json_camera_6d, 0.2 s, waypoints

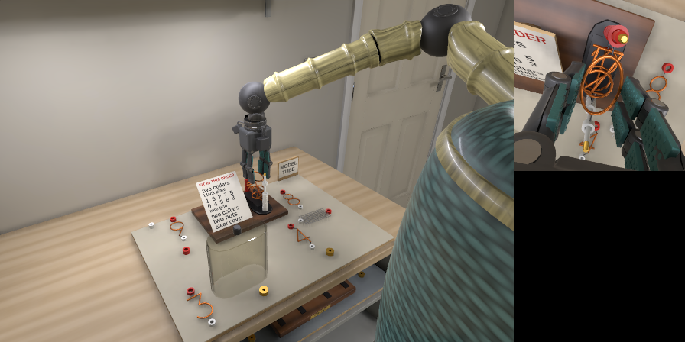R -1 5 1026, 2 87 48, 85 -27 45, 42. Base. Camera 648, -2 -87 -49
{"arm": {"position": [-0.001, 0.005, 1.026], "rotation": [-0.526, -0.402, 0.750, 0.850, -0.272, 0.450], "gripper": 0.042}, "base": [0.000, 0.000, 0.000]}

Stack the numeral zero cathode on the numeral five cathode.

{"arm": {"position": [0.000, 0.024, 1.036], "rotation": [-0.525, -0.403, 0.750, 0.851, -0.271, 0.450], "gripper": 0.036}, "base": [0.000, 0.000, 0.000]}
